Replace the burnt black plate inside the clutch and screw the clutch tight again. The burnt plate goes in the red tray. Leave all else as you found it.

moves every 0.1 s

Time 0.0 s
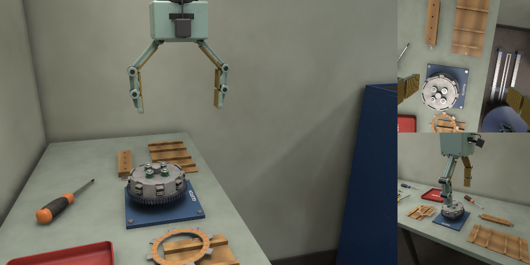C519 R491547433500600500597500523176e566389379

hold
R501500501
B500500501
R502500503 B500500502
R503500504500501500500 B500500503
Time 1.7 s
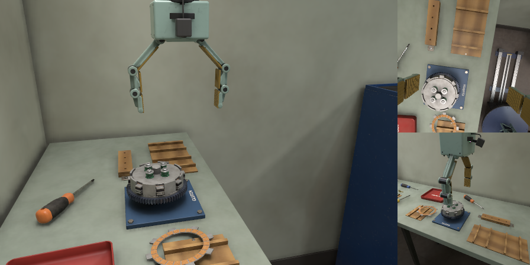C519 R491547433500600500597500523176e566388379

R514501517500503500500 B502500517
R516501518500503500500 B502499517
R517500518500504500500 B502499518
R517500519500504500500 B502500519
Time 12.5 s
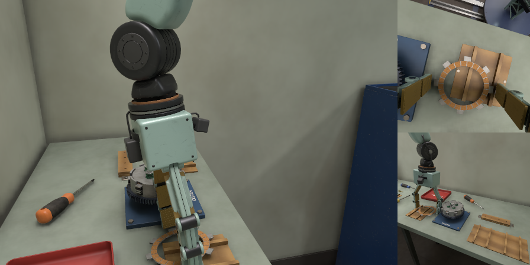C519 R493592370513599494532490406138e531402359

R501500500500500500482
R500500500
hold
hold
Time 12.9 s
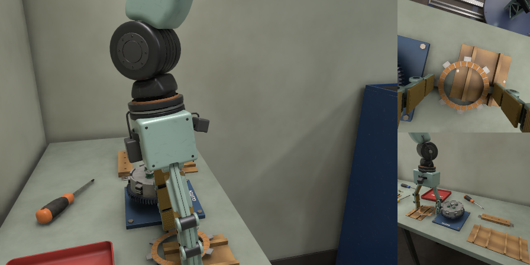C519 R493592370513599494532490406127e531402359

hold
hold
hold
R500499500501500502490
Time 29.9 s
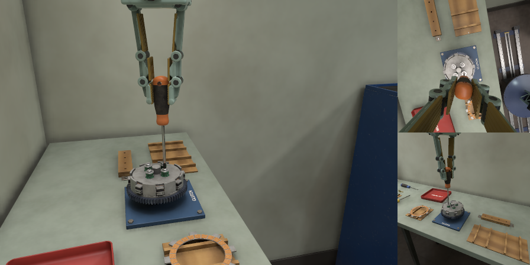C519 R483531408500600502600500496031e566374364

R500503498499465500500
R500503498498465499500
R500503498498465499500
R500503497499465499500
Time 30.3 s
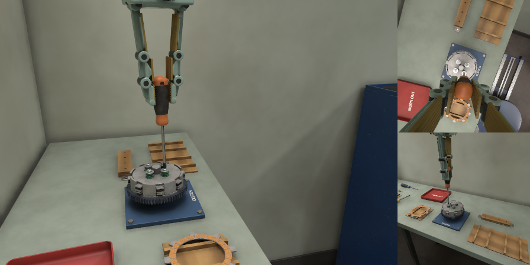C519 R483531408499600501589500546031e566374364

R501503497499465499500
R501503498499465499500
R501503499498465498500
R502503499498465498500
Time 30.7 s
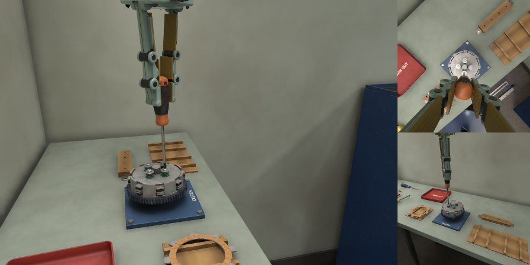C519 R483531407499600501554500584031e566374364

R501503499499465498500
R501503498500465499500
R501503499500465499500
R502503499500465499500
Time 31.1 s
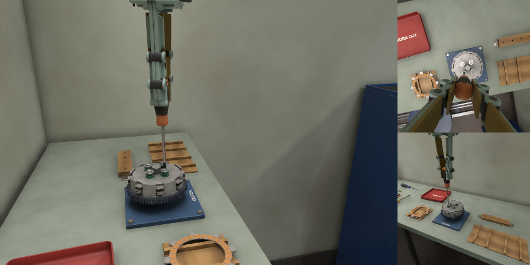C519 R483531407498600500504500600031e567374364

R501503500500465498500
R501503499500465498500
R501503500500465498500
R502503500500465499500
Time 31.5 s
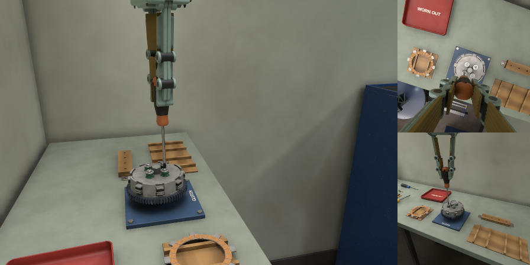C519 R483531407499600500460500591031e567374364

R502503500500465499500
R502503500501465499500
R501503500501465498500
R501503501501465498500
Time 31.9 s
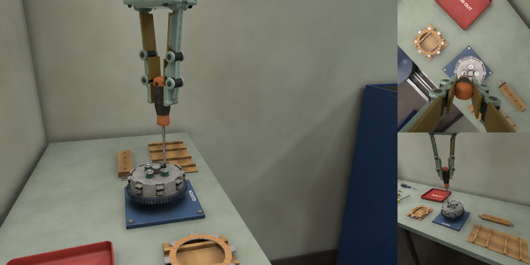C519 R484531407499600500416499554031e567373364

R501503501500465499500
R501503501501465499500
R501503501501465499500
R500503501501465499500
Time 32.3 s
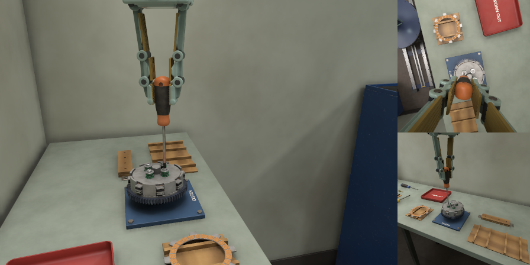C519 R484531407500600499400500504031e567374365

R501503501501465500500
R501503501501467500500
R500503501501479500500
hold
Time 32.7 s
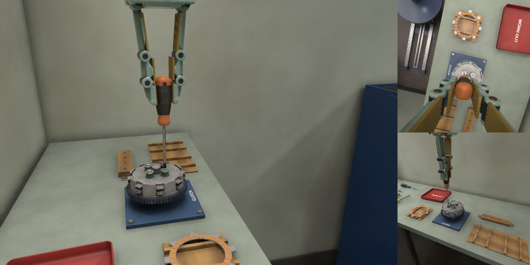C519 R484531407500600499406500467031e566374365

R501503500501499500500
hold
R500503500501497500500
R500503501501485500500
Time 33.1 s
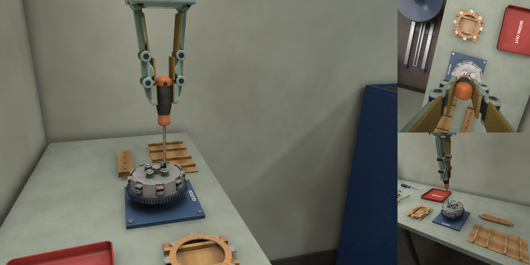C519 R484531407500600499407500462031e567374365

R500503501501473500500
R500503501501467500500
R500502501501468500500
R500498501501482500500
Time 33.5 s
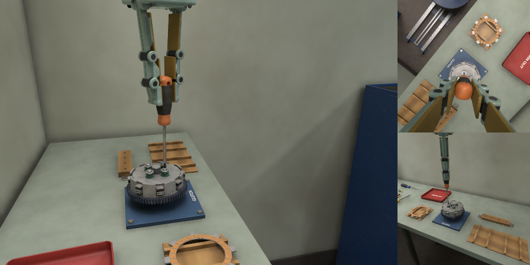C519 R484531407500600499432500426031e566374365

R500494500501500500500
R500494500501520500500
R500497499500534500500
R500500499500540500500
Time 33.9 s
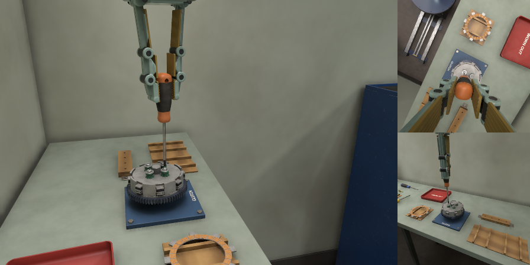C519 R484530407500600500411500454031e567373364

R500500499500541500500
R499500499500541500500
R499500500500541500500
R500500499500541500500
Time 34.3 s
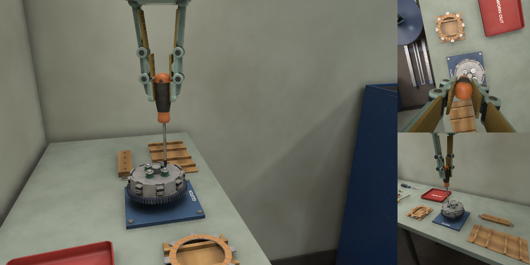C519 R484530407500600500401500514031e567373364

R500499499500541500500
R499500499500541500500
R499500500500541500500
R499500500500541500500
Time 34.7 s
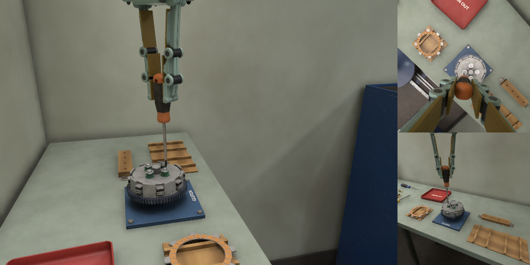C519 R484530407501600500428500569031e567373364

R499499500500541500500
R499500500500541501500
R499500500500541501500
R500500500500541500500
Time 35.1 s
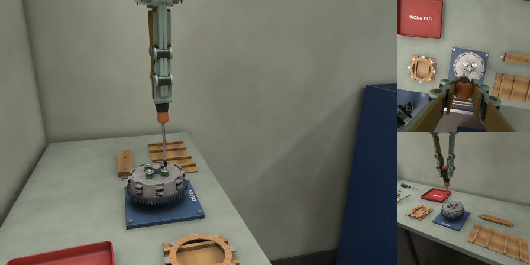C519 R483529407500600500482500598031e567373364

R500500500499541500500
R499500500500541500500
R499499501500541500500
R499499500500541500500
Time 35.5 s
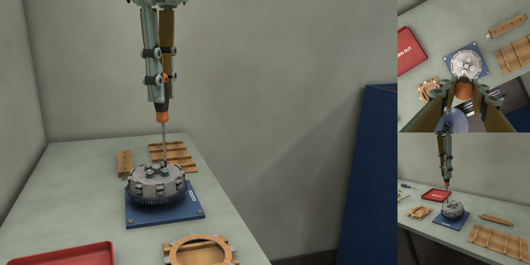C519 R483529407500600500543500590031e567373364

R500500501500541500500
R500500501500541500500
R500500501500541500500
R500500501500541500500
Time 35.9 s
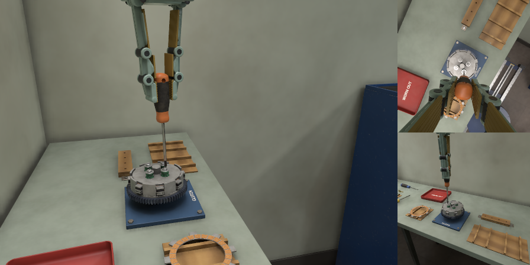C519 R483530407500600500588500548031e567373364

R500500501500541500500
R500499501500541500500
R500499501500541500500
R500500500500541501500
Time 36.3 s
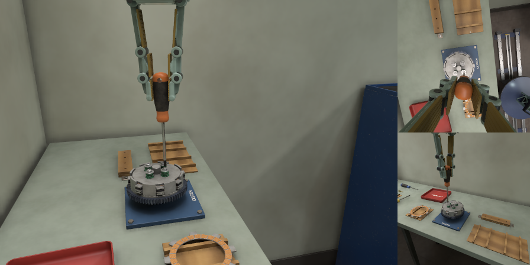C519 R483529408500600500599500488031e567374364

R500500500500542501500
R501499501500542500500
R501500501499538500500
R500500500500523500500
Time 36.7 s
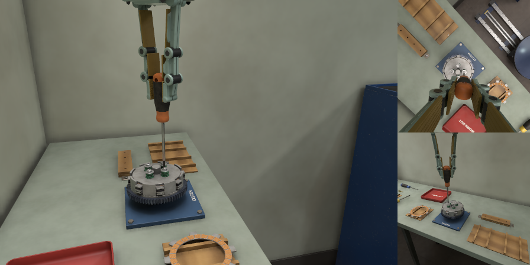C519 R483530408500600500576500435031e567373364

R500500500500508500500
hold
R500500500500500500500
hold
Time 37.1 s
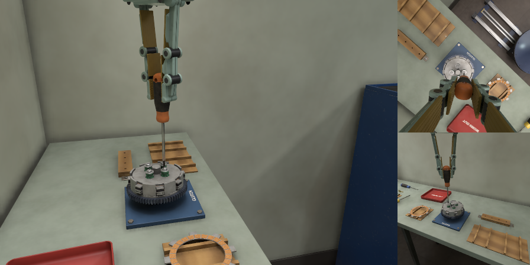C519 R483530408500600500574500433031e567374364

hold
R501501501500503500500
R502501502500506500500
R501502501
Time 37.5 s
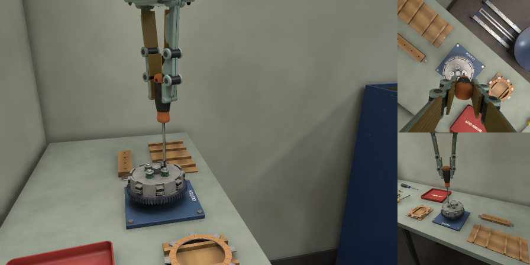C519 R484530408500600500571500429031e567373364

R501503500
R500505500
R500504500
R500502500
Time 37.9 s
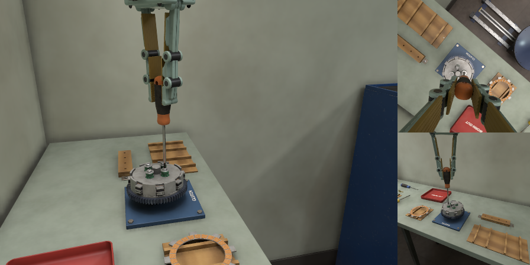C519 R484531408500600500571500429031e566374365

R500502500500501500500
hold
hold
R500502500500483500500
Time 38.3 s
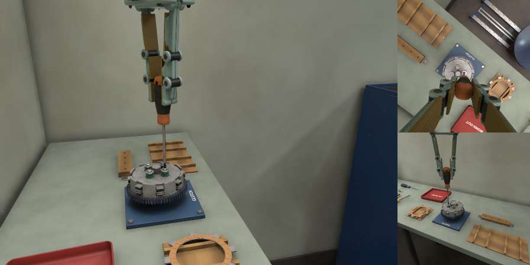C519 R484531408500600500572500431031e566374365

R499502500500466500500
R499502500500459500500
R499502499500459500500
R499502499500459500500
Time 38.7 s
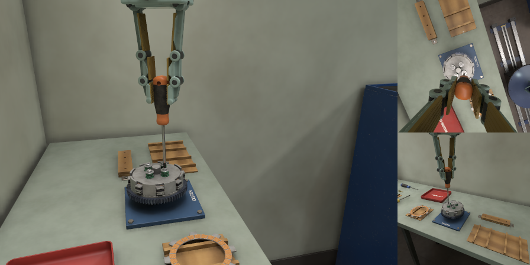C519 R483531408500600500599500483031e566374365

R499502499500459500500
R499502499500459500500
R499502499500460500500
R499502499500460500500
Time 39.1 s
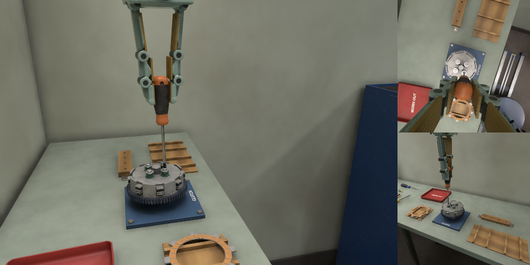C519 R483531408500600500591500542031e566374365

R500502499500459500500
R500502498500459500500
R500502498500459500500
R500502498500459499500
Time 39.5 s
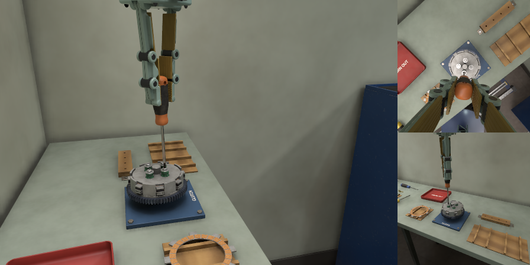C519 R483531407500600500550500587031e566374364

R500502499500459500500
R501502499500459500500
R501502499500459499500
R501502499500459499500
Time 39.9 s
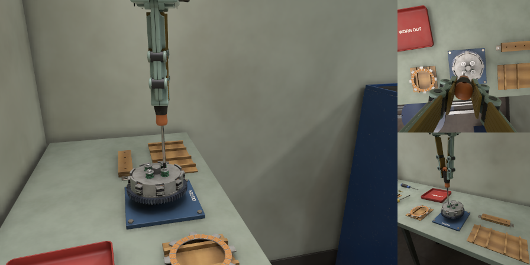C519 R483531407500600500491500600031e566374364

R501502499500459500500
R501502499500459500500
R501502499500460499500
R501502499500460499500
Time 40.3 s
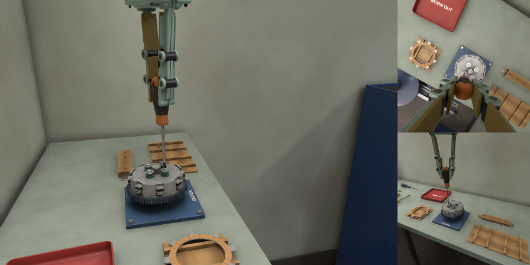C519 R483531407500600500436500577031e566374364

R502502499500459500500
R502502499500459500500
R501502500500459499500
R501502500500459499500
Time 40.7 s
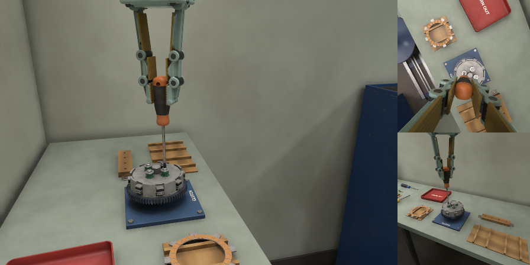C519 R483531406500600500403500526031e566374364

R502502500500459500500
R502502500500459500500
R501502501500459500500
R501502501500459499500
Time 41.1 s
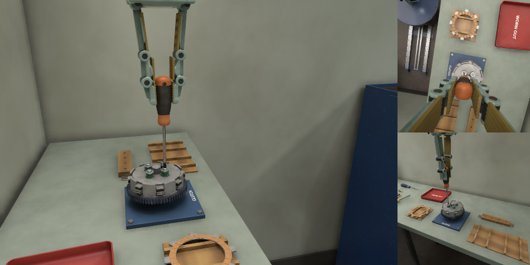C519 R484531407500600500406500466031e567373364

R501502501500459500500
R501502501500460500500
R501500501500470499500
R500496500500489499500
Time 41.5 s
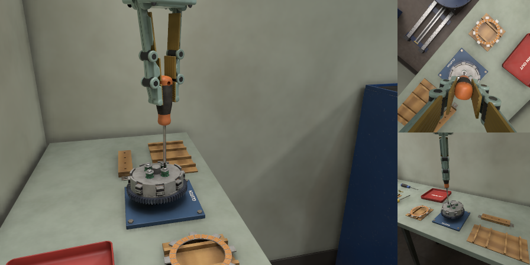C519 R484531407500600500433500426031e567373364

R500494499500510500500
R500495499500528500500
R499499499500538500500
R499500499500540500500
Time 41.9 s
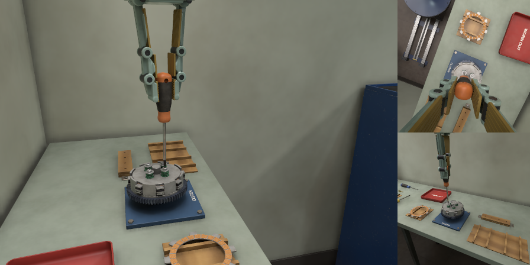C519 R484529407500600500408500461031e568373364

R499500499500541500500
R499500499500541500500
R499500499500541500500
R499500499500541500500
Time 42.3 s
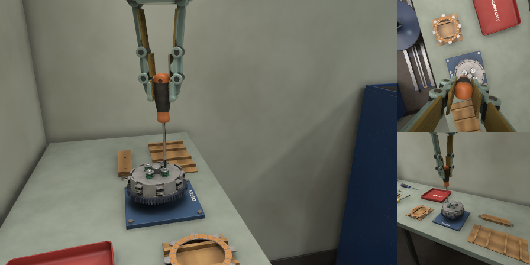C519 R484529406500600500402500522031e567373364

R499500500500541500500
R498500500500541500500
R498500500500541500500
R499499500500541500500
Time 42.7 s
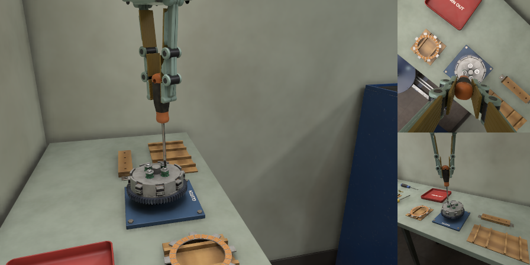C519 R483530406501600500434500575031e567373364

R499499501500541500500
R499499501500541501500
R499500501500541501500
R499500501500541500500
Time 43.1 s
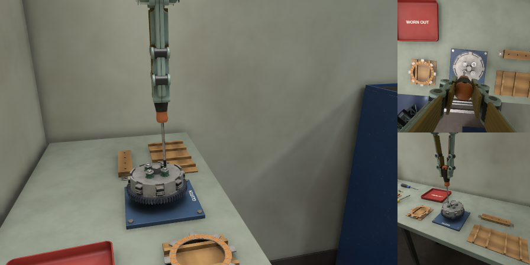C519 R483529407500600500490500599031e567373364

R499500501500541500500
R499500501500541500500
R500499501500541500500
R500500502500541500500
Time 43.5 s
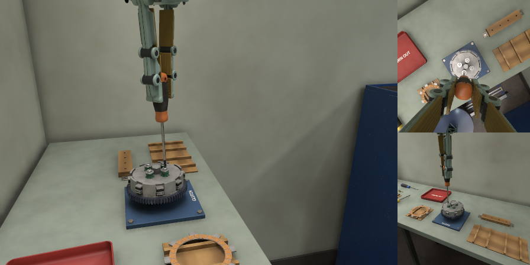C519 R483529407500600500543500590031e567374364

R500500502499541500500
R500500501500541500500
R501500501500541500500
R501500501500542500500
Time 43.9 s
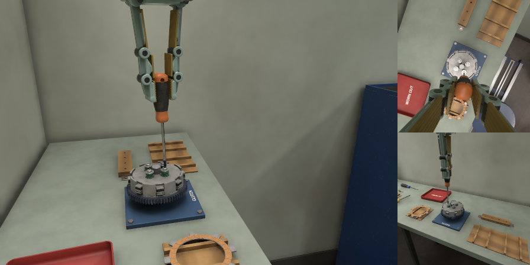C519 R483530408500600500591500541031e566374364

R501499501500542500500
R501499501500541500500
R501500501500541500500
R501500501500541500500
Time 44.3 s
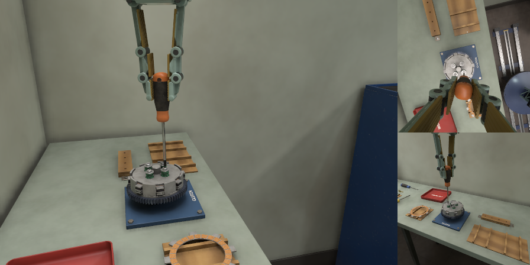C519 R483529408500600500598500479031e567374365

R501500500500541500500
R502499500500541500500
R501501500500533500500
R501503500500520500500
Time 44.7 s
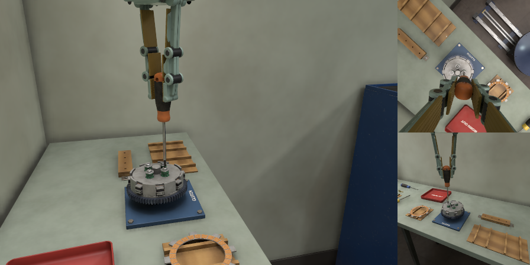C519 R484530408500600500574500432031e567374365

R500505500500509500500
R500504500
R500503500
hold
R501502499
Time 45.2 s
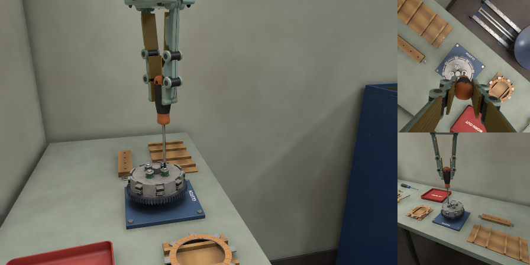C519 R484531408500600500570500429031e566374365

hold
hold
R499502500500483500500
R499502500500466500500
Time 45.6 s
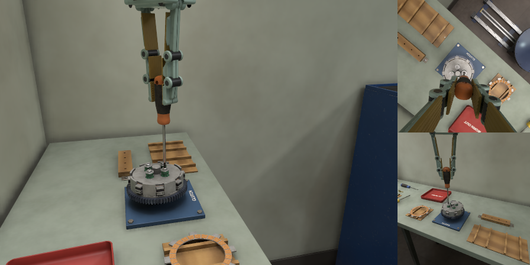C519 R484531408500600500577500436031e567374365

R499502500500460500500
R499502500500459500500
R499502499500459500500
R499502499500459500500
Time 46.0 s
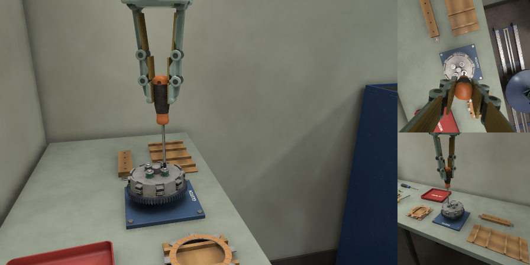C519 R483531408500600500600500491031e566374365

R499502499500459500500
R499502499500458500500
R500502499500459500500
R500502498500459500500
